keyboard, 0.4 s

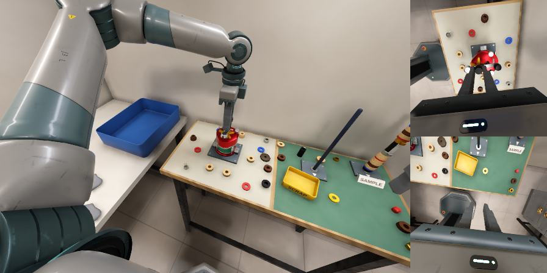R 388 272 150, 0 100 0, 93 0 -37, 29. L 84 365 466, 0 100 0, 33 0 94, 23. Base. Camera 1319, 0 67 74, 100 0 0

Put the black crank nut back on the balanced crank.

L> a2 r3 x23
